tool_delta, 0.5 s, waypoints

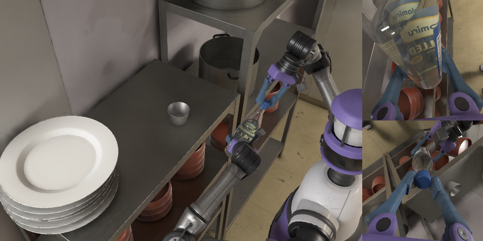R 274 837 930, -41 89 -21, -88 -44 -18, 30. L 199 1003 892, 4 58 81, 89 34 -29, 63. Camera 2258, 0 71 71, 100 0 0

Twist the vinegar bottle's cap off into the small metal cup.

R500499498501500379470 L501499499500499500490
